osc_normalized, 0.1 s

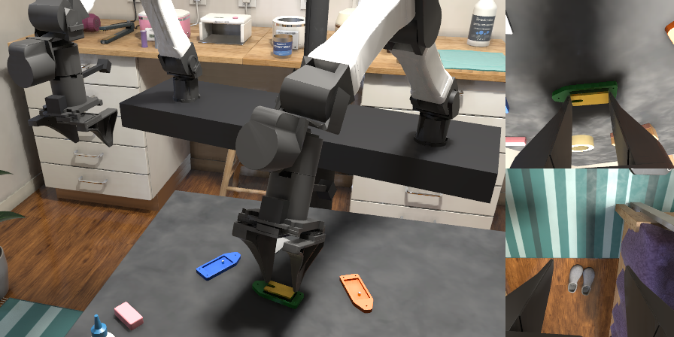R 401 -303 61, 2 3 -100, -13 99 3, 75. L 585 182 23, 46 0 -89, 4 100 2, 39. Camera 1076 369 464, -80 -38 -46, -43 90 0

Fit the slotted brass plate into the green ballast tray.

[0.000, 0.000, 0.000, 0.000, 0.000, 0.000, -1.00, 0.001, 0.000, -0.006, 0.000, 0.000, 0.000, 0.08]
